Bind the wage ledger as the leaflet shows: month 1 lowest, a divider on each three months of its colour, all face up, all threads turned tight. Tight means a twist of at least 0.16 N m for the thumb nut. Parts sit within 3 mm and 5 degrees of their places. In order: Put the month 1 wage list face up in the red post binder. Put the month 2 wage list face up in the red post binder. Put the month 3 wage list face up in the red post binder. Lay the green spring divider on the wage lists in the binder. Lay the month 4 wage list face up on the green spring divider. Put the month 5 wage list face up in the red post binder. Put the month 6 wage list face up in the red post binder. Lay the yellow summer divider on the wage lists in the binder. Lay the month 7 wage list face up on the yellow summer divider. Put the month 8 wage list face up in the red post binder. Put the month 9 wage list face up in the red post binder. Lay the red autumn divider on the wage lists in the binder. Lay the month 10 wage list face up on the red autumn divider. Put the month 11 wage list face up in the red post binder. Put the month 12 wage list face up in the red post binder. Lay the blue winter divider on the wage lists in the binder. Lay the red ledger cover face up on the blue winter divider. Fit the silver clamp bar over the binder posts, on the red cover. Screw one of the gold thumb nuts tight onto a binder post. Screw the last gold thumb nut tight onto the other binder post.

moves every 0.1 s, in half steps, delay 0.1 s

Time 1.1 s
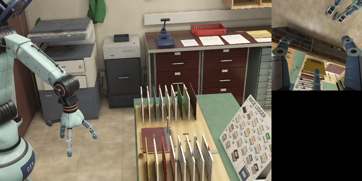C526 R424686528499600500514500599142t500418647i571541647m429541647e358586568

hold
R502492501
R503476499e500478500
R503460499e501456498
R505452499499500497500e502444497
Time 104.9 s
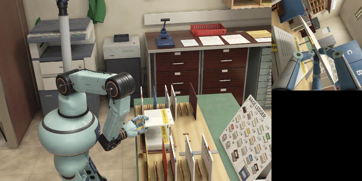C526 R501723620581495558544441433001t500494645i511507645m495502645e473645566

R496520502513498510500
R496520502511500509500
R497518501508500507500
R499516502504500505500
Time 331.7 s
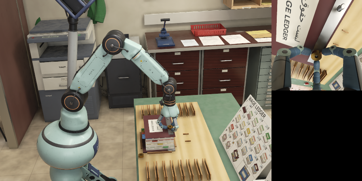C526 R531732613500600501600500509033t500475632i521512632m478513633e467612622

R500500500498392499500
R500500500497392501500
R500500500497392501500
R500500500498392499500
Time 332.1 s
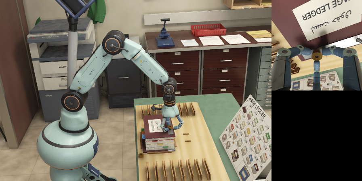C526 R531732613500600500553500585033t500475632i521512632m478513633e467612622

R500500500498390499500
R500500500498390499500
R500500500499392502500
R500500500497394501500
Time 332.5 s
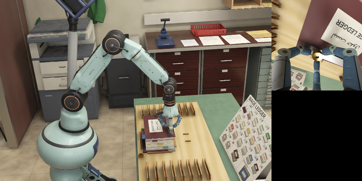C526 R531732613501600500484500599033t500475632i521512632m478513633e467612622

R500500500498392499500
R500500500500394500500t500505500i496498500m504498500
R500500500500412500500
R500500500498436499500m504498500
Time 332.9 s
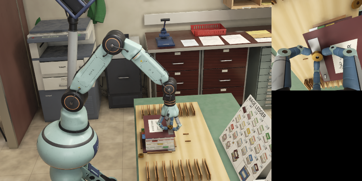C526 R531732613500600501419500559030t500478632i520511632m480512633e467612622

R500500500498466499500t500503500i496498500m504497500
Rt500503500i501500500m501500500
Rt500499500i499499499m502499499
Rt500501499i495497497m505498497
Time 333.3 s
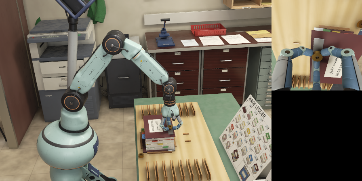C526 R531732613500600500409500540025t500481632i518511633m482510633e467612622

Rt500503497i491495495m509495494
Rt500502498i494496497m506497496
R500498500500504500500m507497496
R501498498500524500500t500502498i494496496
R501500498502548501500t500503498i492496495m508497495
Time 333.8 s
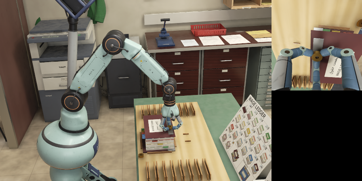C526 R531732613500600500412500547022t500481631i517509632m483510632e467612622

R501500498502574501500t500504498m508496495
R500498500502596501500t500504498i490496494m509495494
R500498500500606500500
R500498500500608500500
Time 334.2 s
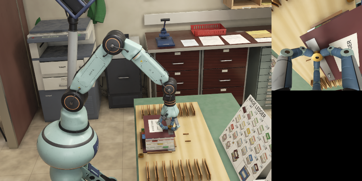C526 R531733613500600500460500592022t500482631i517509632m483510632e467612622

R502498501503608499500m508495495
R503498499503608499500
R501498498502610501500
R503498499500610500500
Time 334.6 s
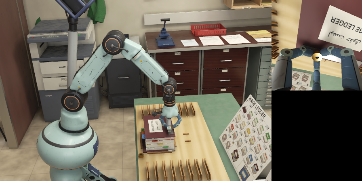C526 R531733613500600500540500592021t500482631i517509632m484509632e467612622

R503498499500606500500
R503498499503608499500
R503500499503610499500
R503498499502608501500
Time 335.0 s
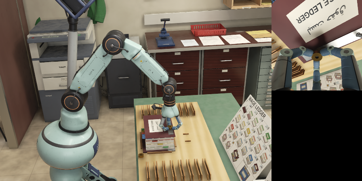C526 R531733613500600500594500534021t500481631i517508632m484509632e467612622

R503498499502608501500
R503498499500608500500
R503498499500608500500
R503498499503608499500
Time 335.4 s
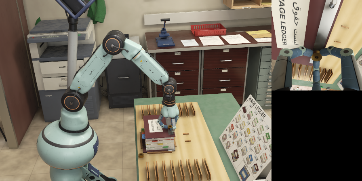C526 R531733613500600500585500447021t500481631i517508632m483508632e467612622

R503498499503608499500i490498494
R503498499500608500500
R503498499500608500500
R503498499501610498500
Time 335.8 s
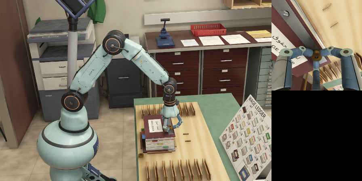C526 R531733614500600500519500402021t500481631i516509631m483508632e467612622

R501498498501608498500
R501498498502608501500
R501500498502608501500
R501498498500608500500
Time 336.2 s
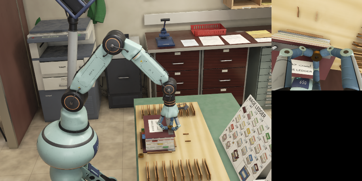C526 R531733614500600500450500414021t500481631i516509631m482508632e467612622

R501498498500608500500
R503498499503604499500
R501498498503588499500
R501498498500566500500t500503498i493497496m507497496
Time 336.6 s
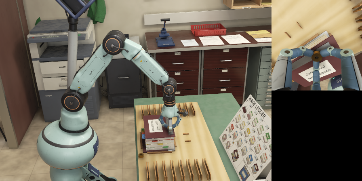C526 R531733613501600501404501471021t500481631i516509631m482508632e467612622

R501498498499534502500t500501500i498499499m503499499
R501498498500504500500t500499500i501500500m499500500
R501500498500474500500t500496500i503501500m498501500
R500500500500450500500t500495500i503502499m497502499
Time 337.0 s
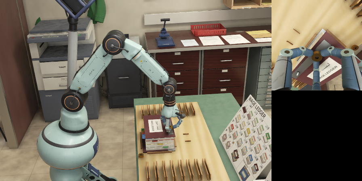C526 R531733613500600500402500478025t500480632i517510632m480509633e467612622

R500500500500424500500
R500500500498404499500i502501500
R500500500498396499500m499501500
R500500500497396501500i502501501
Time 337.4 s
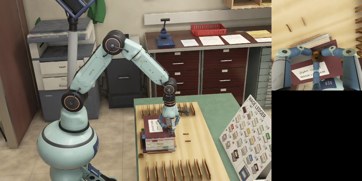C526 R531733613501600500437501423031t500476632i520512631m478511632e467612622

R500500500497396501500t500499501m500501501
R500500500500394500500
R500500500500396500500m500501501
R500500500500396500500
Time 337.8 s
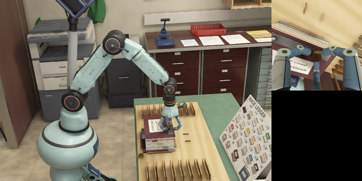C526 R531733613500600500520500402033t500475632i521512632m478512633e467612622

R500500500498396499500
R500500500498396499500
R500500500499396502500
R500500500499396502500
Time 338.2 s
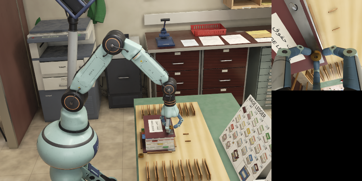C526 R531733613500600500578500437033t500475633i521512632m478512633e467612622

R500500500498396499500
R500500500498396499500
R500500500500396500500
R500500500500396500500
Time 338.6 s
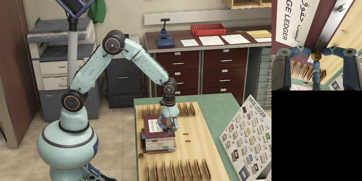C526 R531733613500600500599500511033t500475633i521512632m478512633e467612622

R500500500498396499500
R500500500498394499500
R500500500497394501500
R500500500497394501500
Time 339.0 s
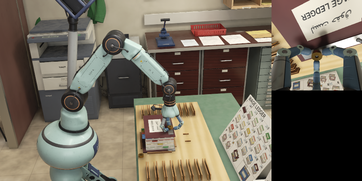C526 R531733613500600500554500584033t500475633i521512632m478512633e467612622

R500500500498396499500
R500500500500398500500t500505500i496498501m505498500
R500500500500416500500
R500500500498438499500t500505500m505498500
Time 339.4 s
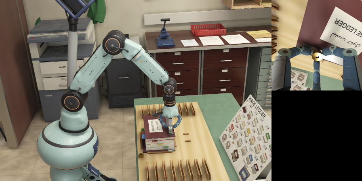C526 R531733613500600501495499600028t500478633i519511633m481511633e467612622

R500500500498468499500t500504500i500499500m504497500
Rm503498500
Rt500499499i497497498m502499498
Rt500501498i492495496m506497496
Rt500503497i491495495m507496495
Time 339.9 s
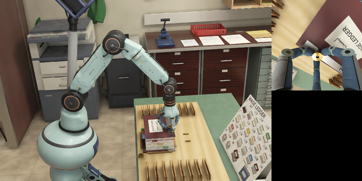C526 R531733614501600500481500598022t500481632i517510633m484509632e467612622

Rt500503498
R501498498500504500500t500505497i490494494m509496494
R499498497500520500500t500509495i485491489m515493490
R498500499502542501500t500511493i481489485m518491486
R500498500502566501500m518490486
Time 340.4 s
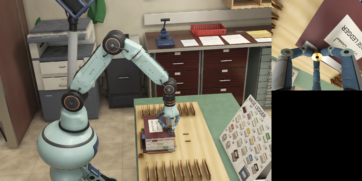C526 R531733613500600500496500600020t500482631i517509632m485508632e467612622

R500498500502586501500
R498498499500594500500m517491487
R498498499500594500500
R500498500502594501500
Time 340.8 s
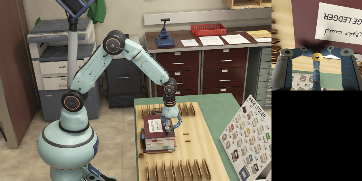C526 R531733613500600500552500585020t500482631i517509632m485508631e467612622

R500498500503596499500
R500498500501596498500
R500498500500596500500
R502498501502596501500
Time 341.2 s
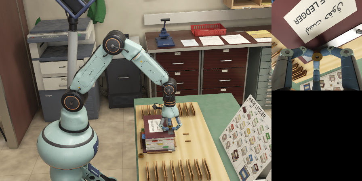C526 R531733613500600500598500521020t500482631i517509632m485508631e467612622

R502498501502592501500
R502498501500576500500
R502498501500560500500
R502498501501548498500
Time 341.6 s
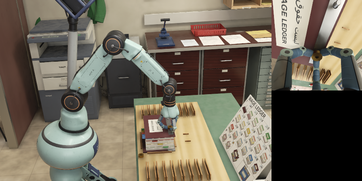C526 R531733613500600500595500469020t500482631i517508632m485507631e467612622

R502498501501542498500
R503498502500540500500t500511493i480493486
R503498502500538500500
R503498502500530500500
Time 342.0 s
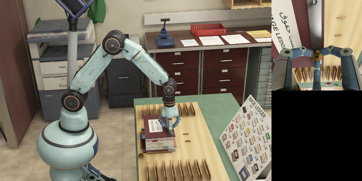C526 R531733613500600500578500438020t500482631i518507632m487509631e467612622

R504498500500520500500
R504498500500514500500i479494486m514489488
R504498500500514500500
R500500500500496500500
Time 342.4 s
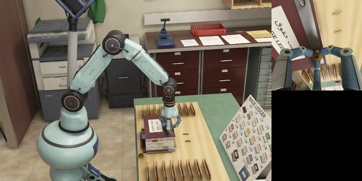C526 R531733613500600501571501430020t500482631i519507632m487509631e467612622

Ri478495485
hold
hold
hold
R503500502500518500500
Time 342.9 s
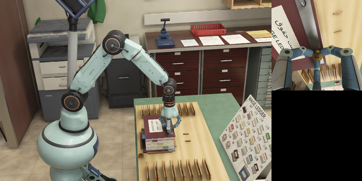C526 R531733613500600501573500432020t500482631i518508632m486509631e467612622

R503500502500536500500
R503500502500542500500
R505500503500540500500i478495485m513488488
R504500500500542500500
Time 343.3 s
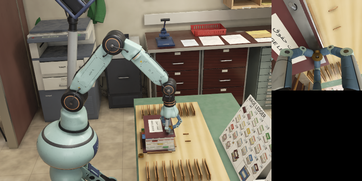C526 R531733613500600501556500417020t500482631i518506632m487510631e467612622

R503500499500542500500i478498486m514485487
R501500498500542500500
R500500500502542501500i479501487m513483487
R498500499502542501500
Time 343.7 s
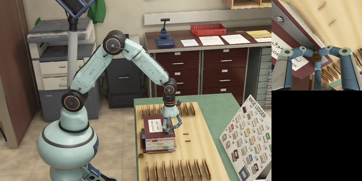C526 R531733614500600500524500403019t500482631i517503631m487513631e468612622

R498500499500540500500i478504488m511480487
R498498499500540500500
R500500500500498500500i478507488m509477487
hold
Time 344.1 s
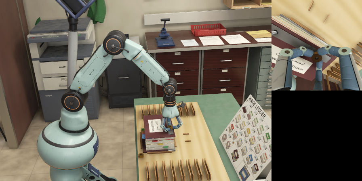C526 R532733614499600500508500400019t500482631i515501630m488515631e468612622

Ri479509489m509474486
hold
hold
R500500500500500500500
hold
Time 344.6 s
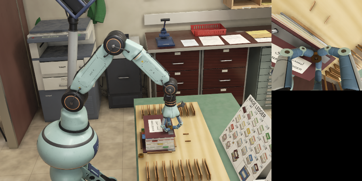C526 R532733614499600500512500401019t500482631i515502630m486514632e468613622

hold
Ri481508490m512474485
Rt500513492i488499493
R496500502
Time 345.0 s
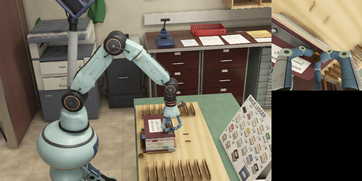C526 R532733613499600500512500401020t500480631i508513629m485512632e468613622

R496500502500500500500t500508495i494498496m510485491
R494502503500496500500t500501499i499499499m502497499
R494502503501492498500t500498500i501501500m499501500
R495502501500488500500t500496500i502502500m496501500
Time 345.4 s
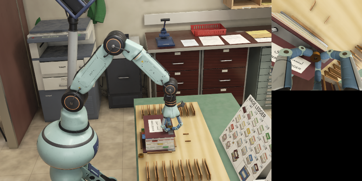C526 R532733613500600500516500401022t500479631i510513630m485514632e468612622

R496502502500488500500t500492501i508504500m492502500
R497502501500490500500i512503501m491501500
R497494501t500496501i513503502m494500501
R500476500500498500500i508499502
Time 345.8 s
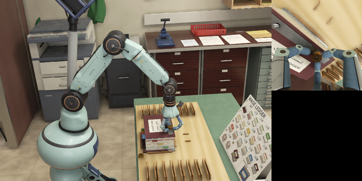C526 R531732614499600500522500403040t500472632i522517631m477515632e467612622

R498464499500496500500t500501500i503498501
R493468496500490500500i501497501
R486478492500480500500
R477490484500472500500
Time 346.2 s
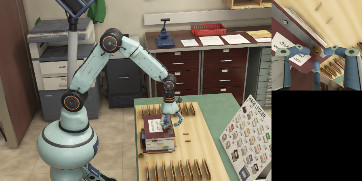C526 R529726612500600500533500406039t500473632i524514633m476514633e463609622

R470498480500466500500
R468498479500464500500
R469498482499462502500
R471500483499462502500
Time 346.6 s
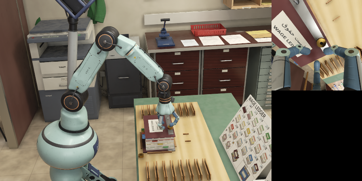C526 R522726608500600500558501418039t500473632i524514633m476514633e459606621

R473502482500464500500
R475500483500464500500
R475498483500464500500
R476500486500464500500
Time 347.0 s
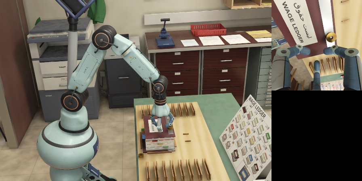C526 R517726605500600501578501437039t500473632i524514633m476514633e455604620

R476500486500462500500
R479500485497462501500
R479500485497464501500
R479500488500464500500
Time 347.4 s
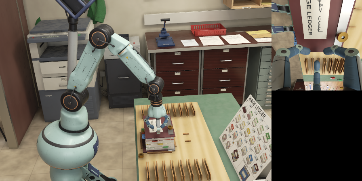C526 R512726602500600500591500458039t500473632i524514633m476514633e453603620

R479500488500464500500
R478500487500464500500
R478500487500464500500
R480500486499464502500
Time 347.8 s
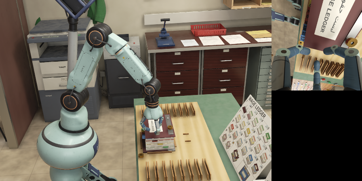C526 R508726599500600501599500485039t500473632i524514633m476514633e450601619

R480500486499464502500
R479500488500462500500
R479500488498462499500
R478502487498464499500
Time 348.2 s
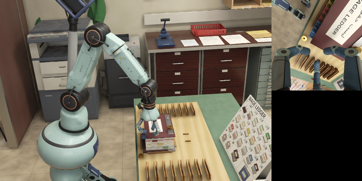C526 R503726596500600500599500513039t500473632i524514633m476514633e448600619

R478502487500464500500
R479502485499464502500
R479500485499464502500
R478500487500464500500
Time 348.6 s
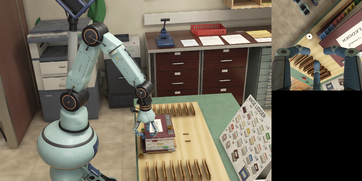C526 R498726593500600500592500540039t500473632i524514633m476514633e446599619

R476502486500464500500
R474504485500464500500
R473504482498462499500
R472504481497462501500
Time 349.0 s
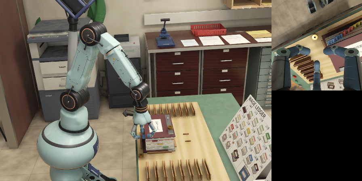C526 R493727590501600501577499564039t500473632i524514633m476514633e443598618

R472506481499464502500
R471512483499464502500
R476518486500464500500
R488524493500466500500
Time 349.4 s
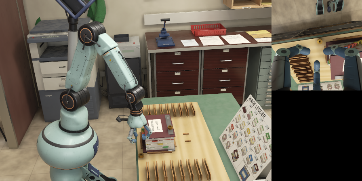C526 R487730586500600501554499584039t500473632i524514633m476514633e443598617

R495530497499472502500
R500532500498484499500
R500526500498492499500
hold
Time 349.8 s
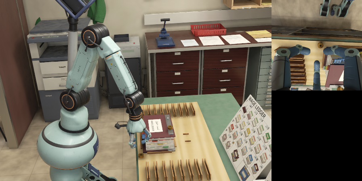C526 R486735586500600500544500590039t500473632i524514633m476514633e447601614

R500502500500500500500
R500500500
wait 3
R500502500
hold
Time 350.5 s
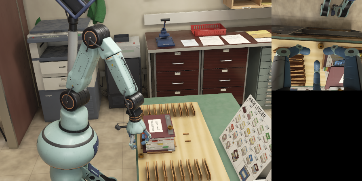C526 R486736586500600500544500590039t500473632i524514633m476514633e448601614

hold
hold
R502516501
R503534502
